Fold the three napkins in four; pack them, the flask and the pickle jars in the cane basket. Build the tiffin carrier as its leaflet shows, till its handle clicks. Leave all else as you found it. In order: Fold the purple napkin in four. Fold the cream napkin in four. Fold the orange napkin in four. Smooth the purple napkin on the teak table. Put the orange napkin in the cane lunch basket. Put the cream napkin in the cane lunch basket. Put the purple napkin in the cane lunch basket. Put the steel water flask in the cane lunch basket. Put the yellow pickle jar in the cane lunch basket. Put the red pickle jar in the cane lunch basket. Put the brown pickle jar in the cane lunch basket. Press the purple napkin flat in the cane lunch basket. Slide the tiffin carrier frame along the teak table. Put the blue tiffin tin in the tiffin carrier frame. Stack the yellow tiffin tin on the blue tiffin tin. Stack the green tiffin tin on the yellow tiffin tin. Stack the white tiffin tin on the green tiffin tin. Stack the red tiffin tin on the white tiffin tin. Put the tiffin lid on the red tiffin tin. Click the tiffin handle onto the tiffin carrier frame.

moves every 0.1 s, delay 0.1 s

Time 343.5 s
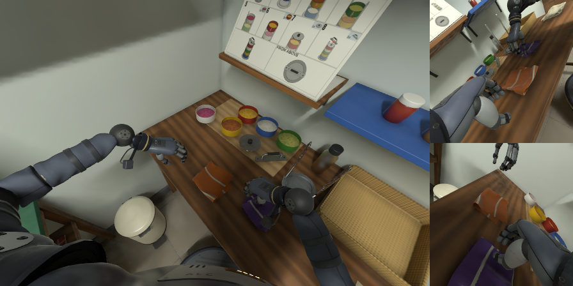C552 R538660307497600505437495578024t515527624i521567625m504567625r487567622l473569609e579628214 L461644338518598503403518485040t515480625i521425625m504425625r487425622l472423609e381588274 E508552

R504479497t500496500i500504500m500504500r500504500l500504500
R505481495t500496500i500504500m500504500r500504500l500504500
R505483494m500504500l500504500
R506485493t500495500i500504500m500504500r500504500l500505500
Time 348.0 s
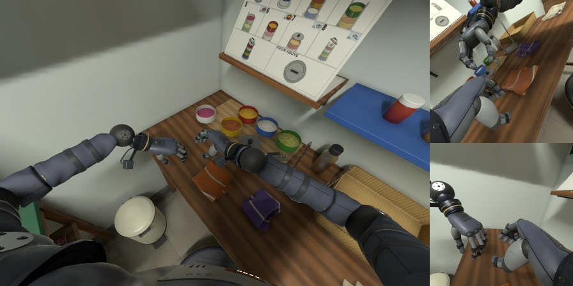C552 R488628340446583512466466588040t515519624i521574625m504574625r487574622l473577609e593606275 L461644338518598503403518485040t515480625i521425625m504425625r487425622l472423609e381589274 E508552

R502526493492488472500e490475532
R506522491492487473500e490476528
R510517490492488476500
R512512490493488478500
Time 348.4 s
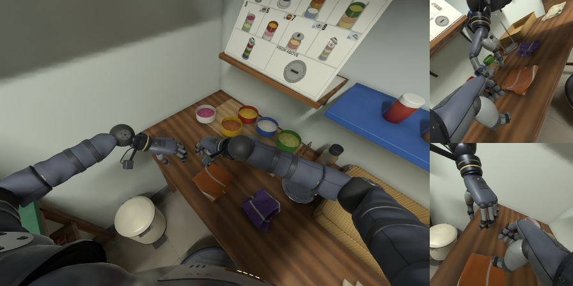C552 R491638336482598494442495582040t515519624i521574625m504574625r487574622l473577609e588596287 L461644338518598503403518485040t515480625i521425625m504425625r487425622l472423609e381589274 E508552

R514509491494489480500
R513505493495490483500
R512503494495492487500e495484512
R510502495496493489500e496486510
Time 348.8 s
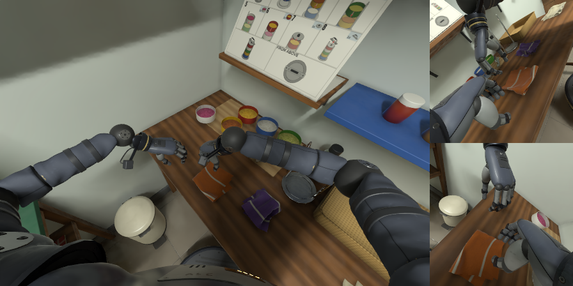C552 R498641332509598485432518572040t515519624i521574625m504574625r487574622l473577609e586588293 L461644338518598503403518485040t515480625i521425625m504425625r487425622l472423609e381589274 E508552

R508501496497495492500e496490507
R505500498498497495500
R503499499
hold
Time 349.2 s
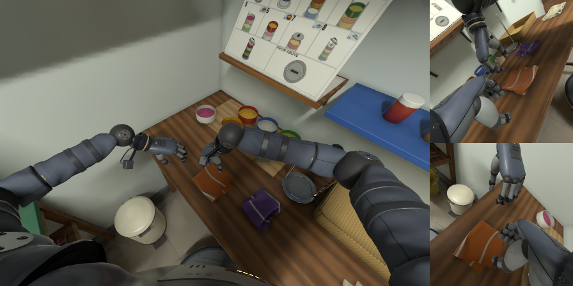C552 R501641331519597483430525567040t515519624i521574625m504574625r487574622l473577609e584585295 L461644338518598503403518485040t515480625i521425625m504425625r487425622l472423609e381589274 E508552

R500500500499500500500
R500500500
R500500500
R499502501
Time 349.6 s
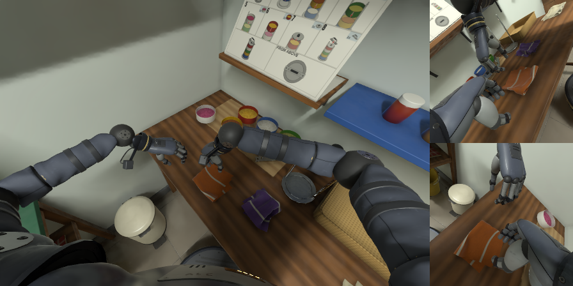C552 R501641331519597482430526567040t515519624i521574625m504574625r487574622l473577609e584585295 L461644338518598503403518485040t515480625i521425625m504425625r487425622l472423609e381589274 E508552

R496506504
R493509506501500500500t500501500l500499500
R491511508
R489512509
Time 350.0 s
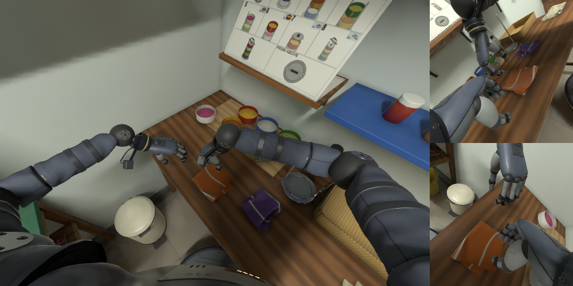C552 R498645333519597482430526567040t515520624i521574625m504574625r487574622l472577609e581587296 L461644338518598503403518485040t515480625i521425625m504425625r487425622l472423609e381589274 E508552

R489512509500500501500
R489513509
R489514510501500501500
R489515510i500499500m500499500r501499500
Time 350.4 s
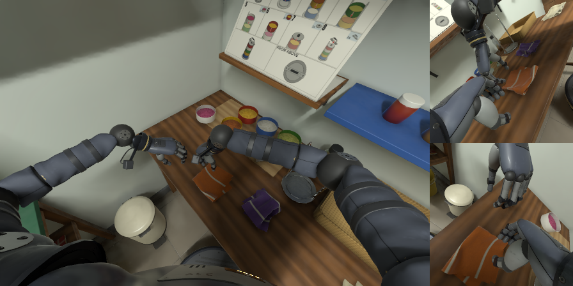C552 R493651338518597482430525567039t515520624i521574625m504574625r487574622l472576609e574589296 L461644338518598503403518485040t515480625i521425625m504425625r487425622l472423609e381589274 E508552

R490515509
R492517506
R495519503
R497519501
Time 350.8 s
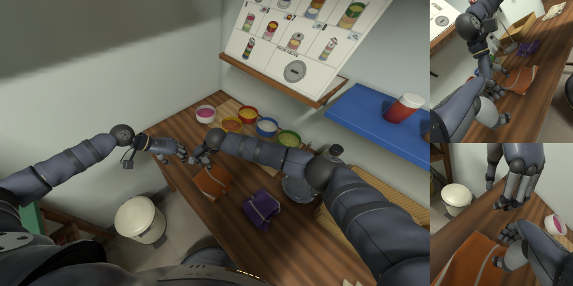C552 R490657340518597483430525567038t515520624i521573625m504573625r488574622l472576609e570591296 L461644338518598503403518485040t515480625i521425625m504425625r487425622l472423609e381589274 E508552

R499517501
R499516500
R499515500
R500511500t500505500i500495500m500495500r500495500l500494500
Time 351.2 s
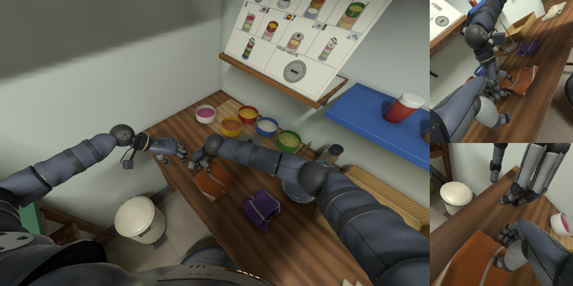C552 R489666341518597483430525567038t515520624i521573625m504573625r488574622l472576609e566595294 L461644338518598503403518485040t515480625i521425625m504425625r487425622l472423609e381589274 E508552

hold
R501501499t500505500i500495500m500495500r500495500l500494500
Rt500504500i500495500m500495500r500495500l500495500
R501500499t500504500i500495500m500495500r500495500l500495500
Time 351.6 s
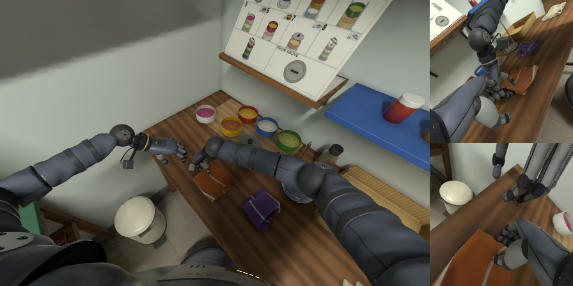C552 R489667341518597483430525567027t515525624i521567625m504567625r488568622l472569609e566596294 L461644338518598503403518485040t515480625i521425625m504425625r487425622l472423609e381589274 E508552

R501500499t500504500i500495500m500495500r500495500l500495500
R501501499t500505500i500495500m500495500r500495500l500495500
R501501499t500505500i500495500m500495500r500495500l500496500
Rt500505500i500495500m500494500r500495500l500496500
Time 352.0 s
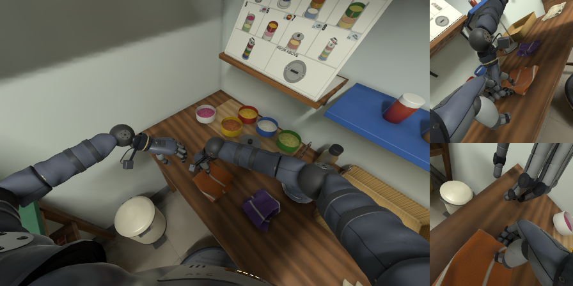C552 R490667340518597483430525567015t515531624i521561625m504561626r488561622l472563609e566596294 L461644338518598503403518485040t515480625i521425625m504425625r487425622l472423609e381589274 E508552

R501500499t500505500i500495500m500494500r500495500l500496500
R501501499t500505500i500495500m500494500r500495500l500496500
Rt500505500i500495500m500494500r500495500l500496500
Rt500505500i500494500m500494500r500495500l500496500
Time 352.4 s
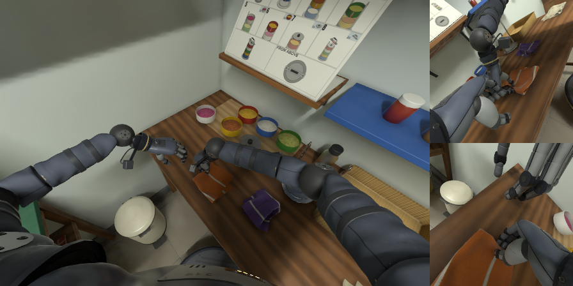C552 R490668340518597483430525567003t515536625i521555626m504554626r488555622l472558609e566596293 L461644338518598503403518485040t515480625i521425625m504425625r487425622l472423609e381589274 E508552

R501500499t500505500i500494500m500494500r500495500l501496500
Rt500506500i500493499m500494499r500495500l501495500
Rt500508499i500493498r500495500l500495500
Rt500509497i499494498l500494500
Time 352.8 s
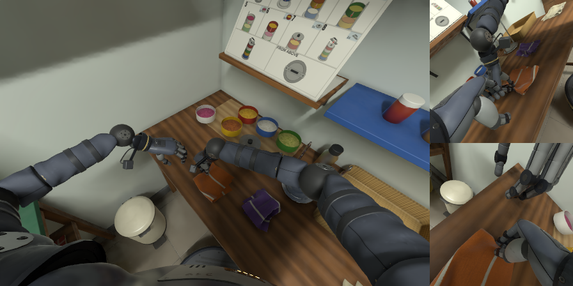C552 R490668340518597483430525567000t515536626i522552626m503551627r488550622l473554609e567596293 L461644338518598503403518485040t515480625i521425625m504425625r487425622l472423609e381589274 E508552

Rt501516495i499492497m501494497
Rt502522492i498490496m501492496
Ri499490496
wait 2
R500496500e503495503
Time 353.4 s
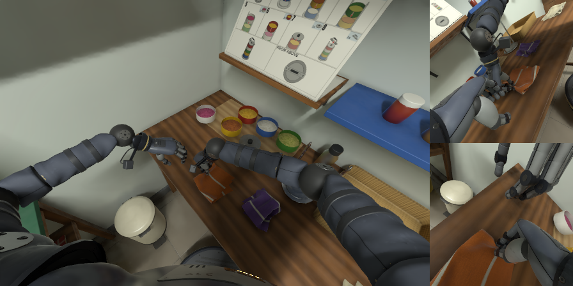C552 R490668340518597483430525567000t515535626i522549625m503550627r488548622l472549609e567596293 L461644338518598503403518485040t515480625i521425625m504425625r487425622l472423609e381589274 E508552

R501491499
R501487499
R501485499
R502483498501500501500
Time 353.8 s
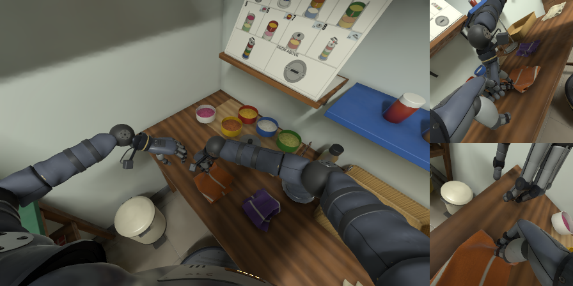C552 R490663339517597483430524567000t515535626i522549625m503550627r488547622l472549609e569593295 L461644338518598503403518485040t515480625i521425625m504425625r487425622l472423609e381588274 E508552

R503484497
R505485495502500502500
R506485494503500503500
R507486494503500503500
